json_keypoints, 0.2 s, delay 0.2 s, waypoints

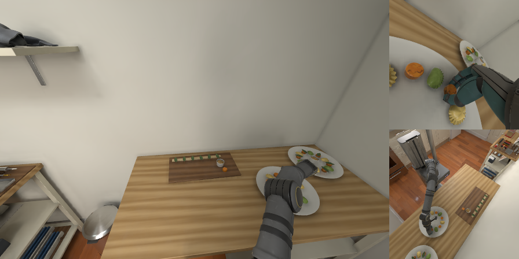R 512 -464 21, 0 0 -100, 70 -71 0, 23, tips 13 21 104, 18 57 105, 3 56 106. Base. Camera 29 150 689, 85 -8 -52, -9 -100 0
{"arm": {"points": [512.1, -463.6, 141.4, 497.5, -448.9, 21.3, 527.3, -479.2, 21.4], "thumb": [12.8, 21.4, 104.3], "index": [17.7, 56.6, 105.3], "middle": [3.2, 56.4, 105.5]}, "base": [0.0, 0.0, 0.000]}

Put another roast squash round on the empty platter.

{"arm": {"points": [511.7, -464.4, 143.1, 496.8, -448.4, 23.1, 527.9, -480.1, 23.2], "thumb": [12.7, 20.1, 104.5], "index": [17.7, 58.0, 105.4], "middle": [3.2, 57.9, 105.6]}, "base": [0.1, 0.1, 0.000]}
